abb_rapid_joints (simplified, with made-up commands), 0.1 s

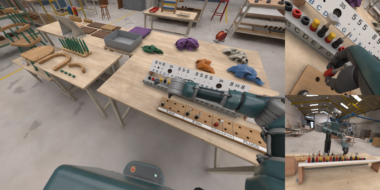R joints 80 38 -99 107 39 -77 92, 565 -80 82, 0 0 -100, 98 -22 0, 11, tips 16 33 124, 24 61 125, 6 58 125, -9 41 57, -21 41 52. Torso joints 741. Base. Camera 127 13 615, 59 13 -79, 22 -98 0
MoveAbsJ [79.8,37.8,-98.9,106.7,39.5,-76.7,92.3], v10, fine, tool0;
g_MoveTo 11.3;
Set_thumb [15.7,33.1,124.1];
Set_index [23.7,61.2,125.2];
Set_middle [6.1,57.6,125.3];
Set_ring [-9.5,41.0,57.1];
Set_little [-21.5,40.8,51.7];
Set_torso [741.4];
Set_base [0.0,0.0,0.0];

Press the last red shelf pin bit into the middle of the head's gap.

MoveAbsJ [83.3,39.2,-98.3,101.8,44.3,-73.5,86.5], v300, fine, tool0;
g_MoveTo 0.0;
Set_thumb [16.7,53.1,116.6];
Set_index [21.9,50.8,121.8];
Set_middle [5.9,48.1,120.8];
Set_ring [-10.0,41.5,56.8];
Set_little [-21.2,41.0,51.1];
Set_torso [740.3];
